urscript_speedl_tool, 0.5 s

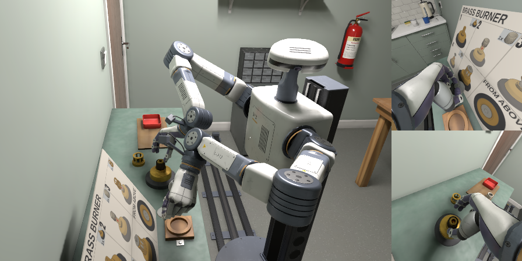R -101 651 974, -32 92 -22, -58 0 82, 57, tips 15 11 124, 24 83 126, 6 83 126, -10 40 66, -22 39 60. L -61 634 651, -44 90 -2, -4 0 100, 3, tips 18 -33 106, 18 -58 108, 6 -45 63, -10 -43 56, -22 -42 51. Base. Camera 772, 2 49 87, 100 -5 0

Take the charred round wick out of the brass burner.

speedl(in_tool([-0.026, -0.001, 0.059, 0.00, 0.00, 0.00]), a=5) # right
rq_move(148) # right
set_thumb([0.000, 0.010, 0.000]) # right
set_index([-0.001, -0.015, 0.000]) # right
set_middle([0.000, -0.017, 0.000]) # right
set_ring([0.000, 0.000, 0.000]) # right
set_little([0.000, 0.000, 0.000]) # right
speedl(in_tool([0.000, 0.000, 0.000, 0.00, 0.00, 0.00]), a=5) # left
rq_move(255) # left
set_thumb([0.000, 0.000, 0.000]) # left
set_index([0.000, 0.000, 0.000]) # left
set_middle([0.000, 0.000, 0.000]) # left
set_ring([0.000, 0.000, 0.000]) # left
set_little([0.000, 0.000, 0.000]) # left
set_base([0.000, 0.000, 0.000])
